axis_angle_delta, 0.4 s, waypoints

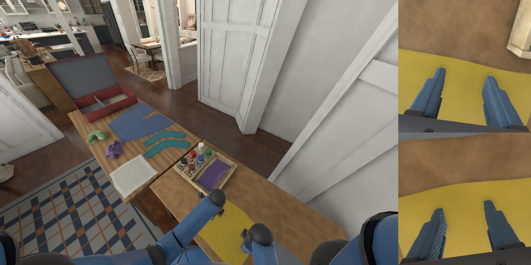R 186 -246 36, 0 0 -100, -72 69 0, 50. L 324 -102 36, 0 1 -100, 72 -70 0, 50. Base. Camera 102 -21 877, 72 -2 -69, -3 -100 -1

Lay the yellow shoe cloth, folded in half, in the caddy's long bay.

right position: -0.4 0.0 -1.9; rotation: 0.03 0.39 0.92 0.1
left position: -0.3 -0.1 -2.3; rotation: -0.58 -0.06 0.81 0.2
base: 0.0 0.0 0.0
